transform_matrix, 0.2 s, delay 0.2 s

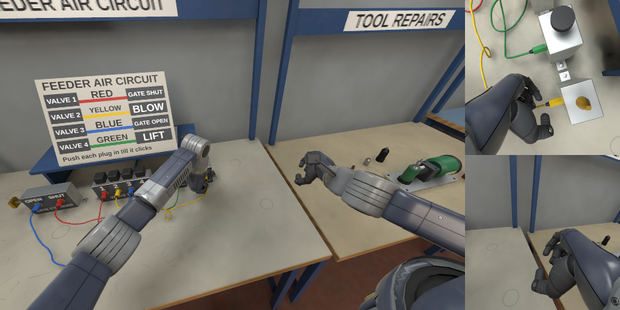R 463 -321 202, 51 27 -82, 74 -62 26, 14, tips 17 26 106, 18 68 108, 7 43 74, -10 40 66, -21 39 60. L 635 -57 51, 33 -57 -75, 13 -76 64, 14, tips 17 -26 107, 18 -67 108, 6 -43 74, -10 -41 64, -21 -39 59. Base. Camera 117 -24 601, 75 -20 -63, -25 -97 0
right matrix: 0.439 0.741 0.508 0.463 0.739 -0.619 0.265 -0.321 0.512 0.259 -0.819 0.202; gripper: 0.014; thumb: 0.017 0.026 0.106; index: 0.018 0.068 0.108; middle: 0.007 0.043 0.074; ring: -0.010 0.040 0.066; little: -0.021 0.039 0.060
left matrix: 0.934 0.130 0.332 0.635 0.308 -0.761 -0.571 -0.057 0.178 0.636 -0.751 0.051; gripper: 0.014; thumb: 0.017 -0.026 0.107; index: 0.018 -0.067 0.108; middle: 0.006 -0.043 0.074; ring: -0.010 -0.041 0.064; little: -0.021 -0.039 0.059
base: 0.000 0.000 0.000

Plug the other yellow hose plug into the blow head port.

right matrix: 0.439 0.741 0.509 0.463 0.739 -0.619 0.265 -0.321 0.511 0.260 -0.819 0.202; gripper: 0.015; index: 0.017 0.067 0.108
left matrix: 0.935 0.130 0.330 0.580 0.307 -0.761 -0.571 -0.049 0.176 0.635 -0.752 0.106; thumb: 0.017 -0.026 0.106; index: 0.017 -0.068 0.108; ring: -0.010 -0.041 0.065
